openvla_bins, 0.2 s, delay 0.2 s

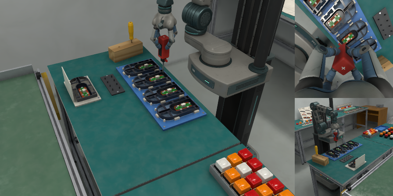R 78 -257 1392, 1 78 62, -54 -52 67, 35, tips 0 -28 156, 26 0 157, 0 27 156, -28 0 157. Base. Camera 1675, -1 -78 -62

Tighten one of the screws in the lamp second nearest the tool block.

128 128 128 127 129 129 33 128 128 128 128 128 128 128 128 128 128 128 128 128 128 128
